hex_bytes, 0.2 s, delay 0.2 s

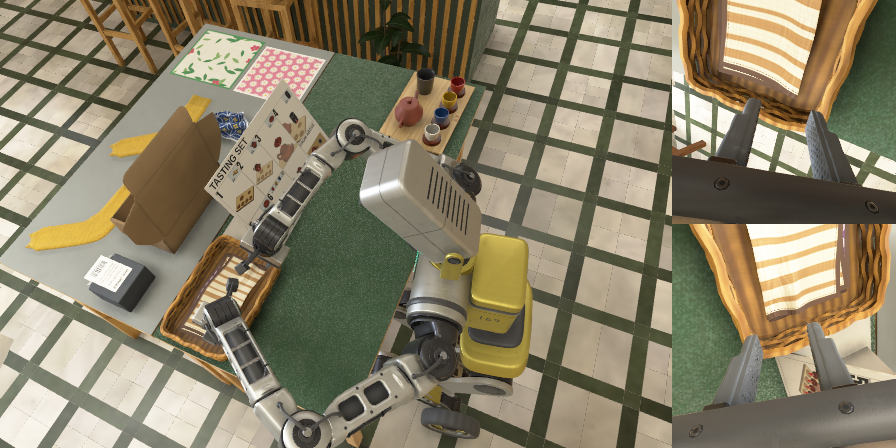R -300 1066 556, -35 92 17, -83 -39 39, 40. L -388 1066 368, -36 92 16, 83 39 -39, 40. Base. Camera 1186, -8 85 52, 100 10 0

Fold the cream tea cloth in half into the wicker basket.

8008037FC80080080084C7FC7FB7F77EE8157F9839800800800
